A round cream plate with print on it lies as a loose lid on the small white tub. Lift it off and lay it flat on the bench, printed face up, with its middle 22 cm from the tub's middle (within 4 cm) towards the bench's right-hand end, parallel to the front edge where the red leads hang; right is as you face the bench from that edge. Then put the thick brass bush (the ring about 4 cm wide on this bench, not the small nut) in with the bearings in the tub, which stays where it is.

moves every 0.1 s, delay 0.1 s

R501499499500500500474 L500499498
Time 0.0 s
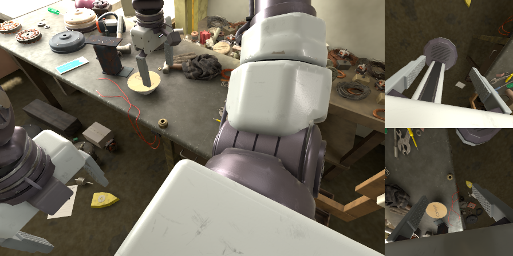C552 R474593373500600500451500413104e527497348 L451586273500600500549500587104e412496229

R501500500502499501500
R502502502504496503500 L501500499
R502504505506492505500 L501500499
R503506508509489507500
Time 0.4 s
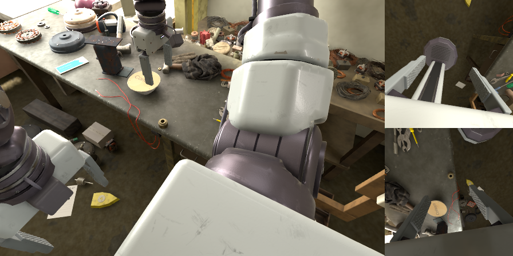C552 R474594374497600503454502411086e529497348 L451586273500600500549500587104e412496229

R503508510511487509500
R503508510511486509500
R502508511511485508500
R501509511511485508500
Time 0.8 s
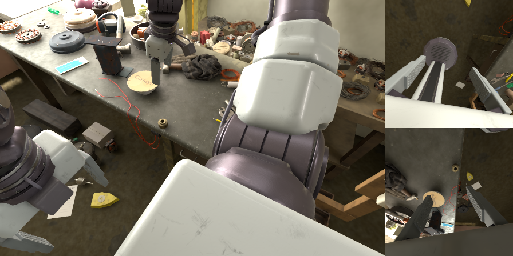C552 R475597378484597516471511405078e539503350 L451586273500600500549500587104e412496229

R500510511511485507500
R500511511510484507500
R501511511511484506500
R500512511511484506500
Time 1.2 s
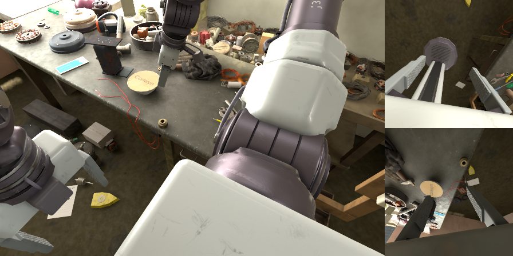C552 R475602384469592525491523403078e551512352 L451586273500600500549500587104e412496229

R499512512511484505500
R499512512511484504500
R499513513512485504500
R498514513512485504500
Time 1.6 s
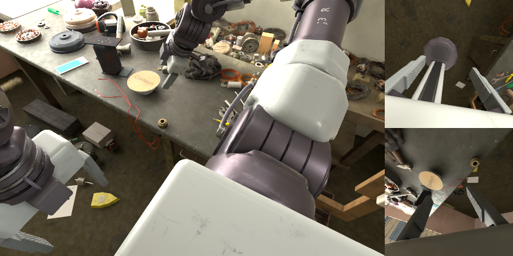C552 R474607389457585530511538408078e560523352 L451586273500600500549500587104e412496229

R497514513513485504500
R497515513514485503500
R497515514514486503500
R496516515514487504500
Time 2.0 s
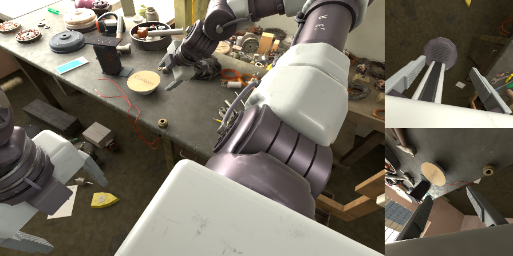C552 R473614395446577535527555421078e563527351 L451586273500600500549500587104e412496229

R495516516515488504500
R495517515516488504500
R494517515517489504500
R493518516517490505500
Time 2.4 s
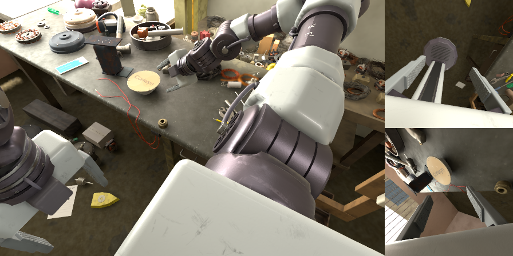C552 R471621402436566539536571440078e563534353 L451586273500600500549500587104e412496229

R492518517517491507500
R492518517517493508500
R491518518518495509500
R490518518517496510500
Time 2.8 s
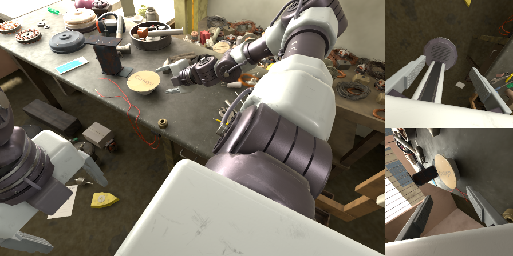C552 R468629409426549545535586463078e561546356 L451586273500600500549500587104e412496229

R490518517516497510500
R491517516515499511500
R493513512512500510500
R495508508507500507500
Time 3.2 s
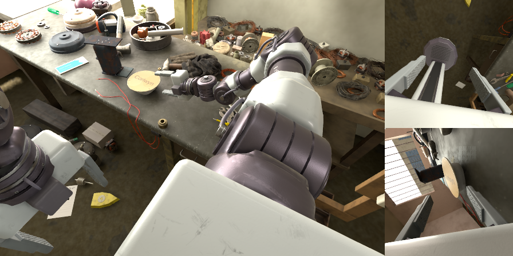C552 R464637417418527551522596484078e556567356 L451586273500600500549500587104e412496229

R498502504504500504500
hold
hold
hold
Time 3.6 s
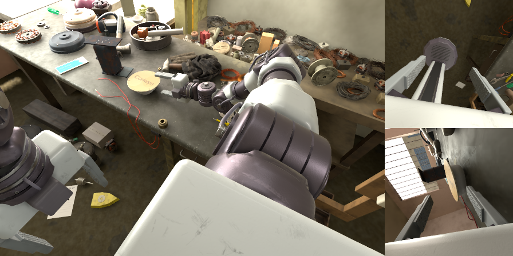C552 R463639419417521552518598489078e553576355 L451586273500600500549500587104e412496229

hold
hold
hold
R500497498
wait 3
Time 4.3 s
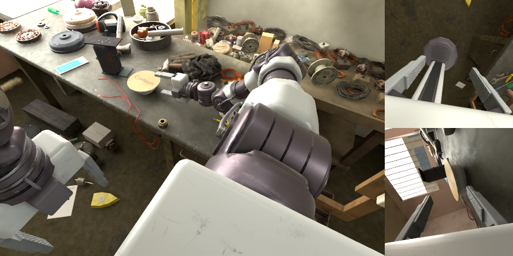C552 R463638419417521552518598489078e553576355 L451586273500600500549500587104e412496229

R498499500
R495499501500501500500
R490500504
R486501506500501500500
R484501507500501500500
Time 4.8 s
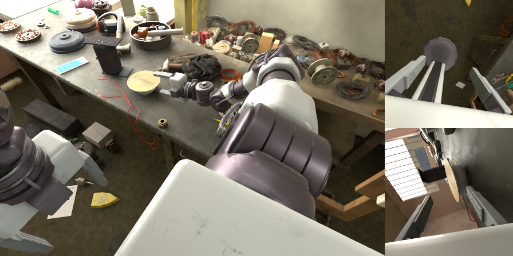C552 R461639420418521553518598489078e552577355 L451586273500600500549500587104e412496229

R485500507
R488499505500501500500
R492499504
hold
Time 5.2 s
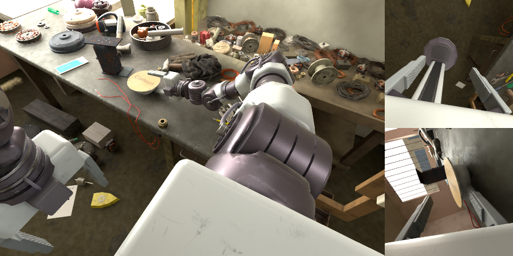C552 R455639423418521554517598489078e548581355 L451586273500600500549500587104e412496229

hold
hold
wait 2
R500499499500500500460
R500499499500500500460
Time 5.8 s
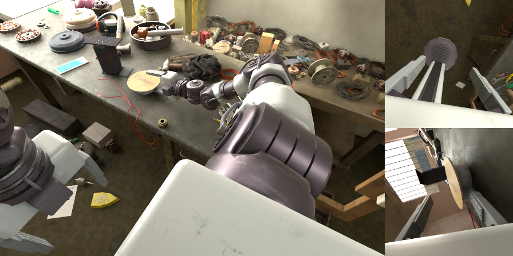C552 R454639424418521554518598488078e547581355 L451586273500600500549500587104e412496229

R500499498500500500460
R501498498501500500460
R501498499501500500460
R501498499500500500460
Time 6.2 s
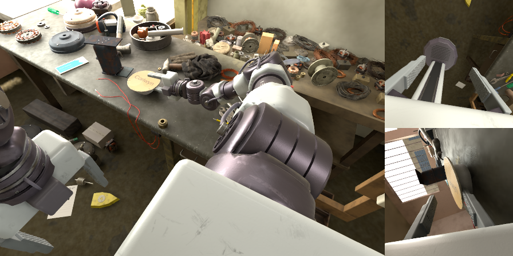C552 R453640423418521554518598489053e547582355 L451586273500600500549500587104e412496229

R500499499500500500460
R500498499500500500465
hold
hold
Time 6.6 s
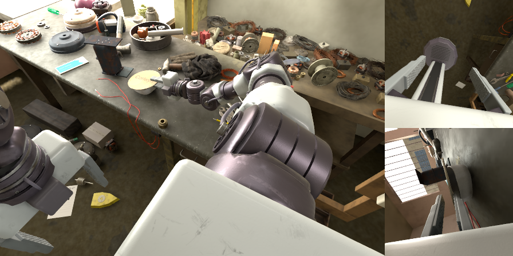C552 R453640423418521554518598489017e547582355 L451586273500600500549500587104e412496229

hold
hold
hold
hold
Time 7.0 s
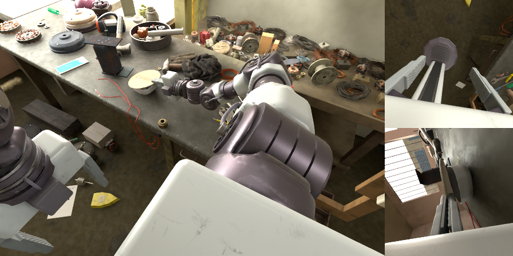C552 R453640424418521554518598488003e547581355 L451586273500600500549500587104e412496229

hold
hold
R501496498
R503492496
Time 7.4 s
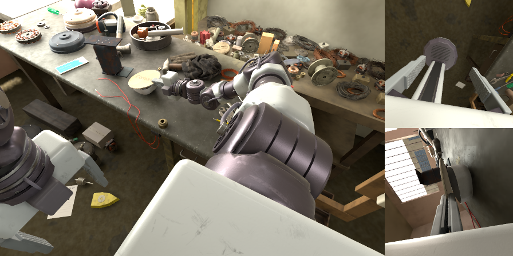C552 R453640424418521554518598488002e547581355 L451586273500600500549500587104e412496229

R510488493
R519485487499500499500
R529487481498500497500
R536492476497500495500
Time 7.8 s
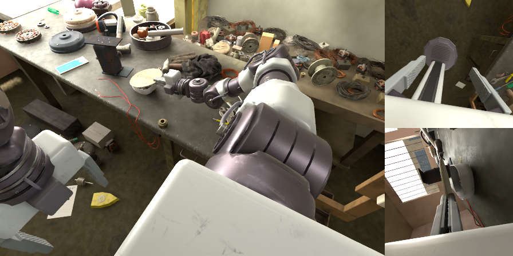C552 R458636421419522554518598488002e552576356 L451586273500600500549500587104e412496229

R541498473497500494500
R543499472496500494500
R542500473496499495500
R543500473496499495500
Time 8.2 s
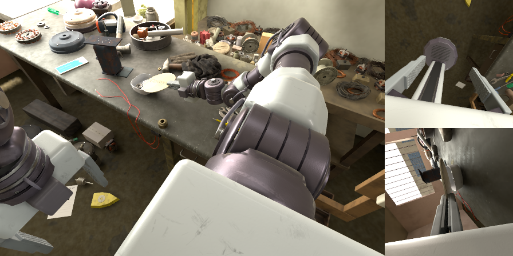C552 R473634411421531553526595483002e559560356 L451586273500600500549500587104e411496229

R542502473497500494500
R539505474497500494500
R533509477497500496500
R526514482498500497500
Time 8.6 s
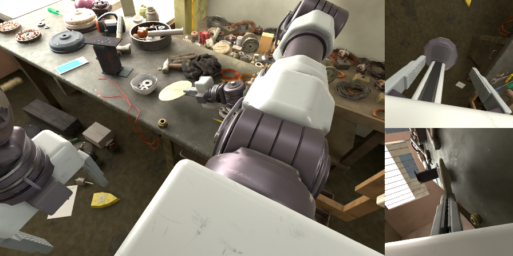C552 R490635401424540551534592478002e561549355 L451586273500600500549500587104e411496229

R517515489499500498500
R508512495
R502507498
hold
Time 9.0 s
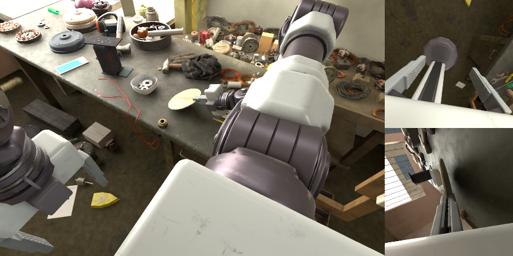C552 R497641396425544550536590476002e562550355 L451586273500600500549500587104e411496229

hold
hold
R501499499500500500540
R501499499500500500540
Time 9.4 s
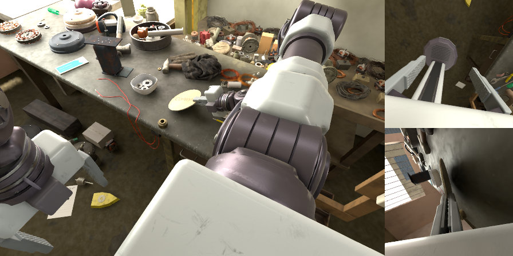C552 R497642396425544550536590476002e562551355 L451586273500600500549500587104e411496229

R500499499500500500540
R500499499500500500540
R500499499500500500540
R500499498500500500540
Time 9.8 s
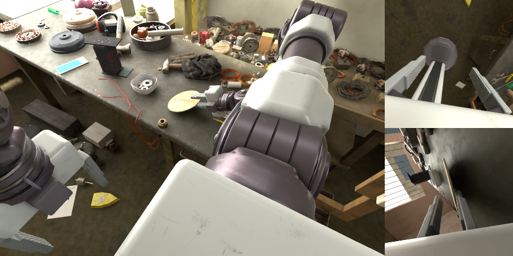C552 R498642396425544550537590476034e562551355 L451586273500600500549500587104e411496229

R500498498500500500540
R500498499500500500540
R501499499500500500540
hold
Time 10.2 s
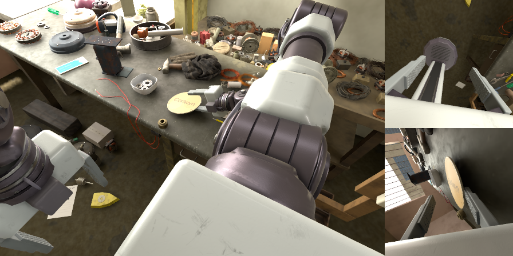C552 R497642396425544550537590476070e562551355 L451586273500600500549500587104e411496229

hold
R500498499
hold
hold
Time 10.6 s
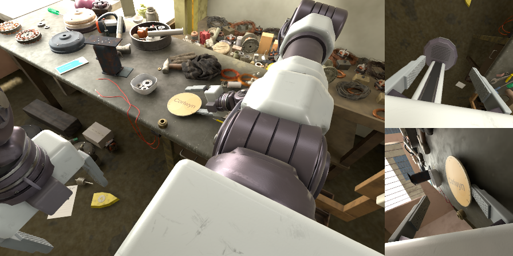C552 R498642396425544550537590475096e562551355 L451586273500600500549500587104e411496229

R500500499499500498500
R499501500497500495500
R498502500494500491500
R498504500492500487500
R499505500491500485500
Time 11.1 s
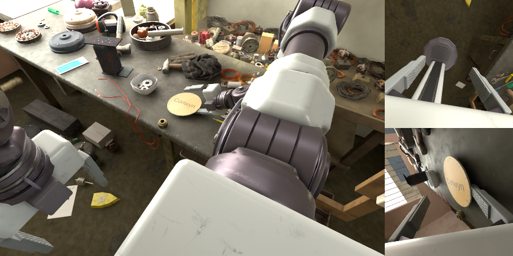C552 R497643396429551548543586472096e561546355 L451586273500600500549500587104e411496229

R500506499490500485500
R502506498490500485500
R505506496490500485500
R507503495491499486500
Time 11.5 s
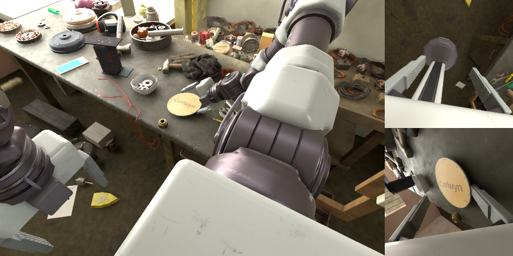C552 R496645397441571539559571461096e560536355 L451586273500600500549500587104e412496229

R506496495493500489500
R504492497496500494500
hold
hold
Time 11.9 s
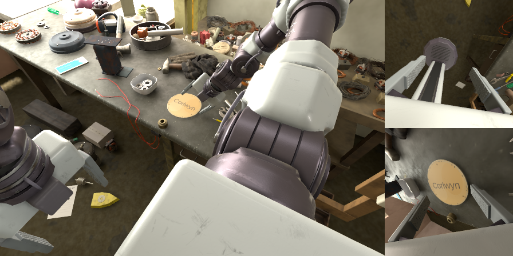C552 R498645395453582531569557454096e558530355 L451586273500600500549500587104e412496229

R500498500500500500500
hold
hold
R498498497501498499463
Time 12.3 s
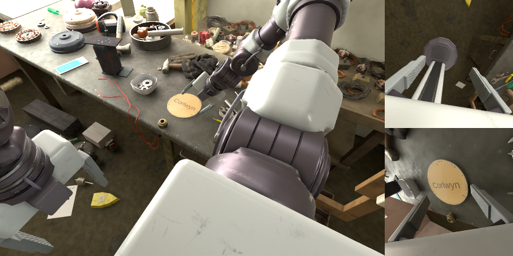C552 R498644395453583531569556454096e558529355 L451586273500600500549500587104e411496229

R495496495503496499500
R491492492505492498500
R486490490507488496500e501498499
R483489489508485495500
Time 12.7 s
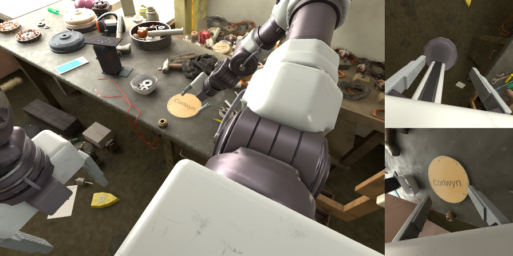C552 R496643394453583531572556460079e557529355 L451586273500600500549500587104e411496229

R482490488508485495500
R483491488508485494500
R483493488508485493500
R484495488508485493500
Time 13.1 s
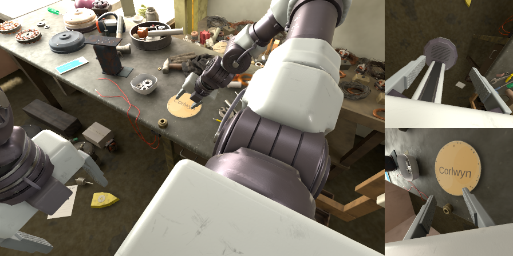C552 R489639390453583530583554483059e557527355 L451586273500600500549500587104e412496229

R484496488508485493500
R485497490509486493500
R485499490510486493500
R486500491510486493500
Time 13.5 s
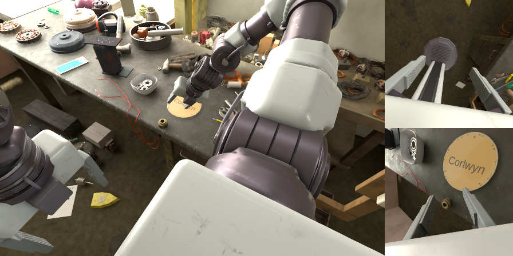C552 R483638385455584531589545507059e555529356 L451586273500600500549500587104e412496229

R487500490510487493500
R487500491510487493500
R487502491511487493500
R488502492511487493500
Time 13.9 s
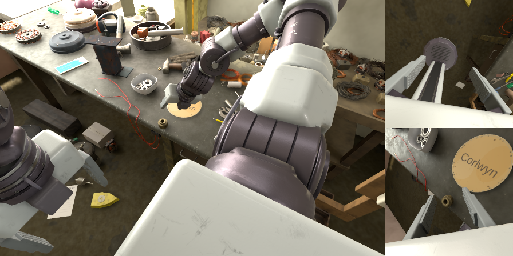C552 R477638382457584534589533530059e555536357 L451586273500600500549500587104e412496229

R489503493512487493500
R489502494512487494500
R489503493512487494500
R488503494512488495500
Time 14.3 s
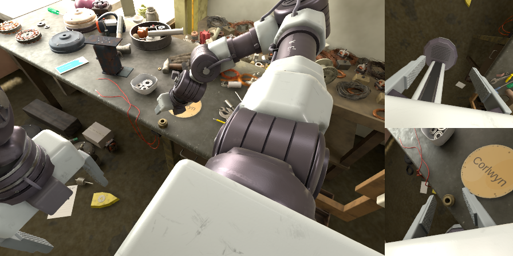C552 R472640380459582540584518551059e557550358 L451586273500600500549500587104e412496229

R489503494512489496500
R491503495510491496500
R494501496507493497500
R497500497
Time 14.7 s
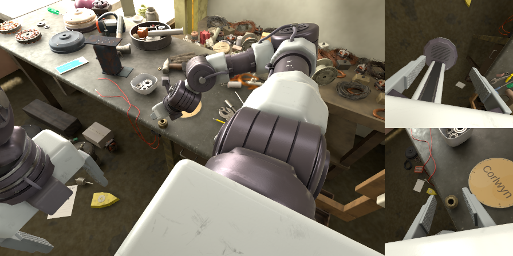C552 R467641378457578546576503565059e558565356 L451586273500600500549500587104e412496229

hold
hold
hold
R501502499
R501507499501500500500
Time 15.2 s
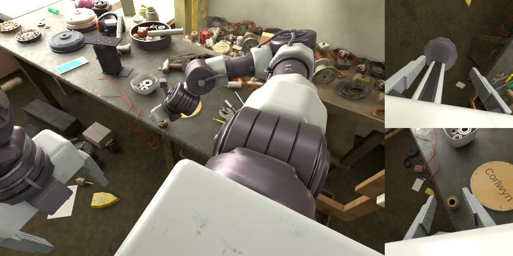C552 R467642377457577547574500568059e558566356 L451586273500600500549500587104e412496229

R502513498
R502517498
R502520498
R502520497
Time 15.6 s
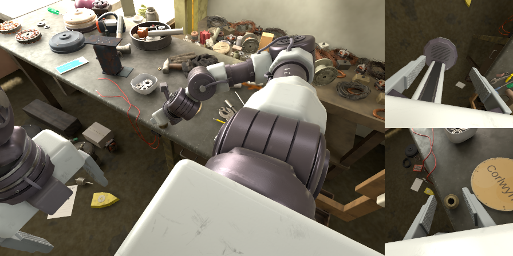C552 R467647377457577547573499568059e558570354 L451586273500600500549500587104e412496229

R502515498
R501510498
hold
hold
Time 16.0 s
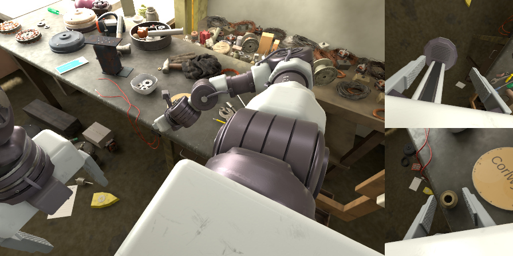C552 R467654377457577547573499568059e560576352 L451586273500600500549500587104e412496229

R501499500
hold
R501499499
R501498499500500500460
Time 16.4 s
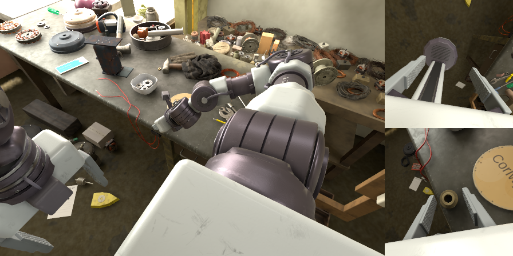C552 R467654377457577547574499568059e560576352 L451586273500600500549500587104e412496229

R500498499500500500460
R500499499500500500460
R500499498500500500460
R501499499500500500460
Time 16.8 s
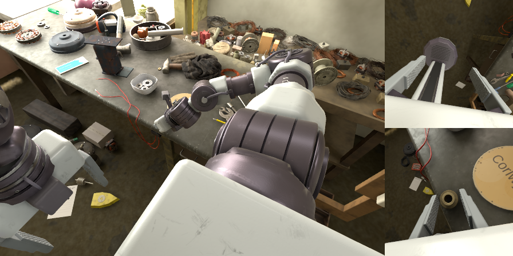C552 R467654377457577547574500568042e560576352 L451586273500600500549500587104e412496229

R501499499500500501490
R501499499500500501490
R500499499500500500490
R500498499
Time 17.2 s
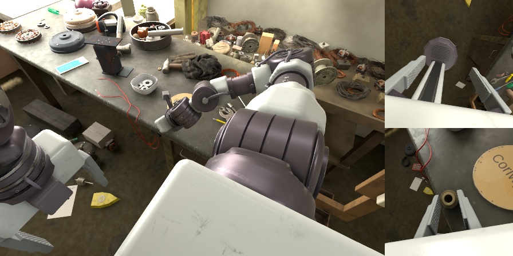C552 R468654377456576547573500568036e560576352 L451586273500600500549500587104e412496229

R500494499
R500487500
R499476502
R497467506
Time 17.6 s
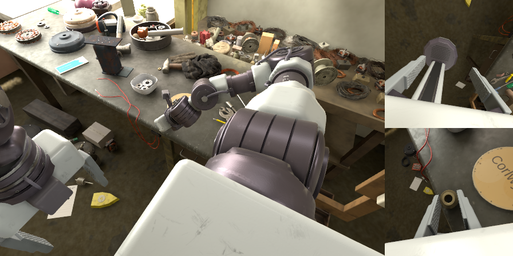C552 R468652377457577547574500568035e560574353 L451586273500600500549500587104e412496229

R492468518
R487475529
R482485539
R481493544
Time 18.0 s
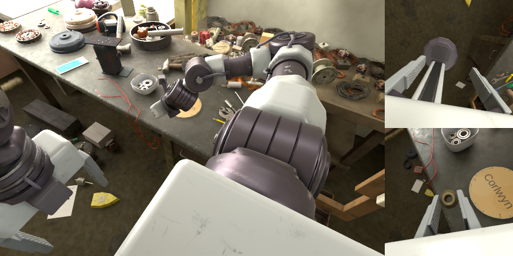C552 R464641384457577547573500568035e557568356 L451586273500600500549500587104e412496229

R480499545
R480499545
R480498544
R480497544
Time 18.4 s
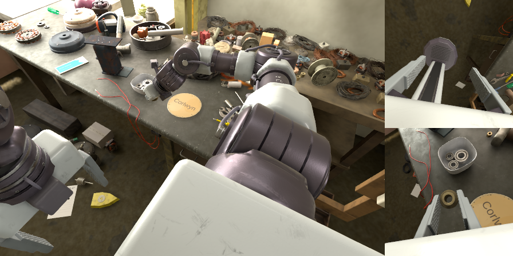C552 R456640403457577547573500568035e548578356 L451586273500600500549500587104e412496229

R480498545
R481498545
R483500540
R485500534
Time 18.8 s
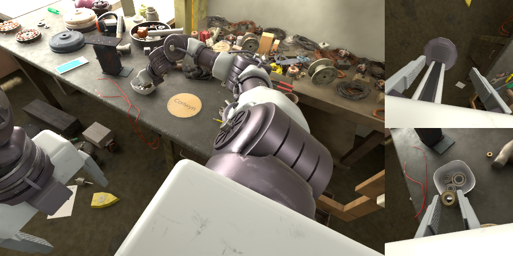C552 R448640421456577546573501568035e534584358 L451586273500600500549500587104e412496229

R489501524
R494500515
R499500507
R501499501
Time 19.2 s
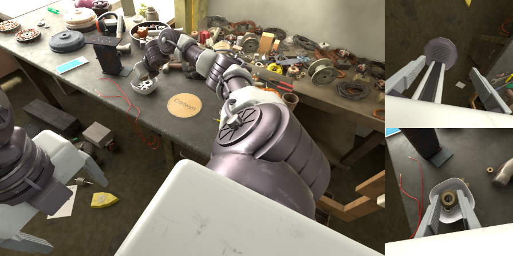C552 R443641432456577547573500568035e523584359 L451586273500600500549500587104e412496229

R501498499
hold
hold
R501502499
R501507499
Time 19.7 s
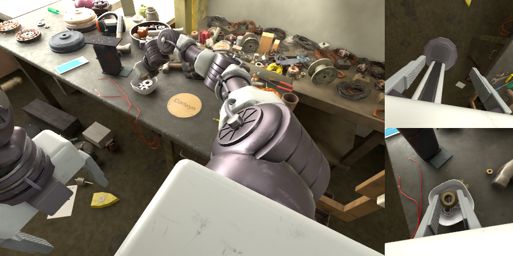C552 R443641433457577547574500568035e522584359 L451586273500600500549500587104e412496229

R501515498
R501518498
R501515498
R500509498
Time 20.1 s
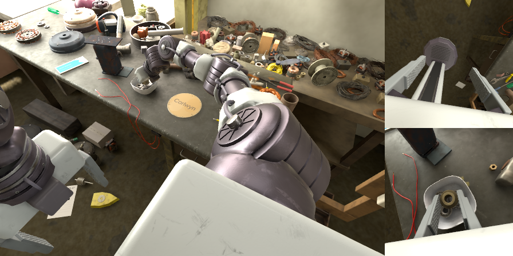C552 R443648433457577547574500568035e521586358 L451586273500600500549500587104e412496229

R500503498
hold
hold
hold
R501499499500500500510
